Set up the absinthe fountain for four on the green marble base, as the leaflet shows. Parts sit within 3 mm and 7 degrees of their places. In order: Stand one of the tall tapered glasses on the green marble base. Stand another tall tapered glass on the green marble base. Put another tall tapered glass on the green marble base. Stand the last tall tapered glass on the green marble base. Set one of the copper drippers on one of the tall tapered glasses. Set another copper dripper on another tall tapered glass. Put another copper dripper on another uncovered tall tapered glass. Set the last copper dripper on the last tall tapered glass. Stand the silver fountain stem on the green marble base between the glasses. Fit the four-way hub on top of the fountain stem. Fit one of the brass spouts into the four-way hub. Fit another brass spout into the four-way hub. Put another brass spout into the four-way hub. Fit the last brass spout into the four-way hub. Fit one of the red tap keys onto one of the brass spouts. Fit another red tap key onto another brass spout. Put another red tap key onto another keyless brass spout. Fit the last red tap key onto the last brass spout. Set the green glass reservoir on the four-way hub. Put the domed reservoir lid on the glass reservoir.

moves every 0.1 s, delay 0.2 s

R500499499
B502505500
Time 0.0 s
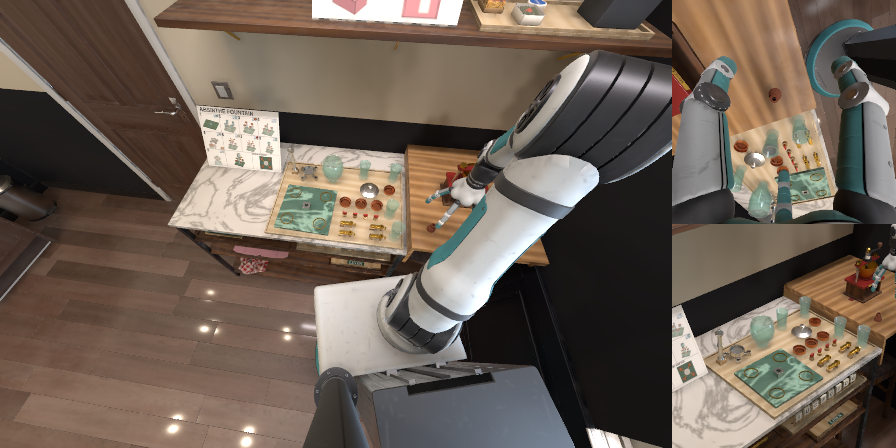C560 R609667358500600500401500488158t500410647i585472647m553573647r447573647l415472647e567535296

B506517500
B511531500
B514538500
B513534500
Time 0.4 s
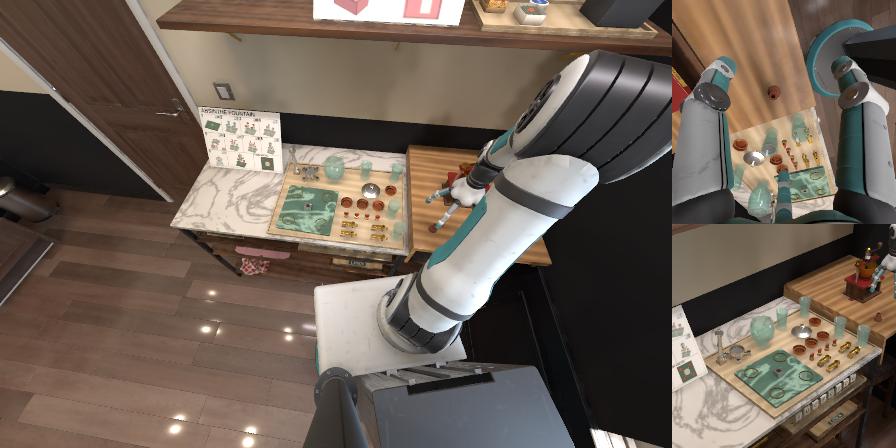C560 R608667358500600500401500488158t500410647i585472647m553573647r447573647l415472647e564535297

B508521500
hold
hold
hold
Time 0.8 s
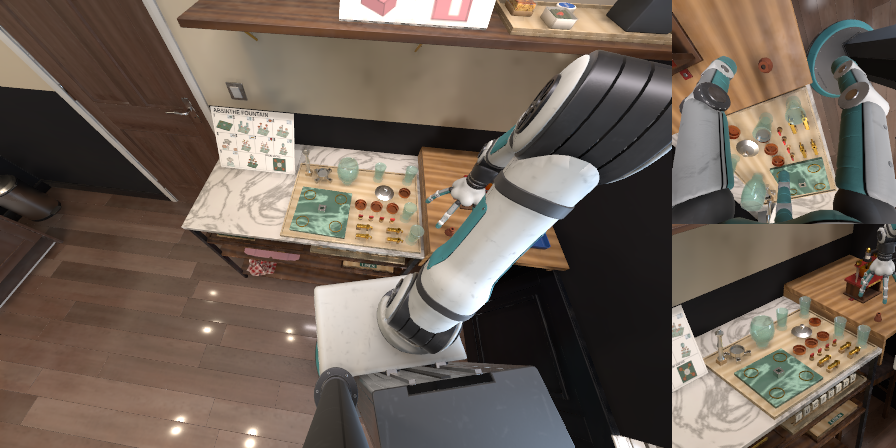C560 R611666358501600500401501488158t500410647i585472647m553573647r447573647l415472647e570535296

hold
hold
hold
hold
